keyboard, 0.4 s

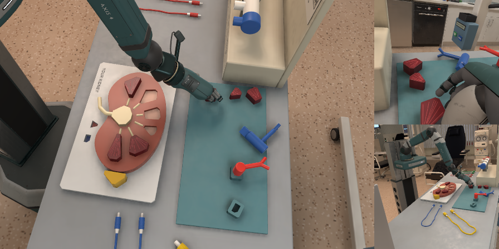R 103 775 496, 36 84 39, 73 0 -68, 46, tips 15 5 125, 15 89 125, 6 44 74. Camera 1664, 5 90 44, 100 -5 0

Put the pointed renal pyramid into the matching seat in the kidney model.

> f4 x4 thumb 0 4 0 index 0 -6 0
